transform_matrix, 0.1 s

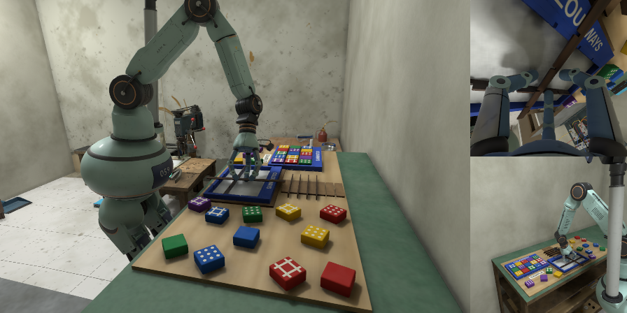R 394 -45 40, 2 -47 -88, 5 -88 47, 40, tips 0 -27 146, 24 14 147, -24 14 147. Base. Camera 597 -852 366, -27 92 -29, 96 26 -5
matrix: 0.999 0.045 0.019 0.394 0.049 -0.881 -0.470 -0.045 -0.004 0.470 -0.882 0.040; gripper: 0.040; thumb: 0.000 -0.027 0.146; index: 0.024 0.014 0.147; middle: -0.024 0.014 0.147
base: 0.000 0.000 0.000

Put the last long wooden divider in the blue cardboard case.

matrix: 0.999 0.046 0.017 0.394 0.049 -0.881 -0.471 -0.045 -0.006 0.471 -0.882 0.039; gripper: 0.025; thumb: 0.000 -0.016 0.147; index: 0.014 0.008 0.147; middle: -0.014 0.008 0.147
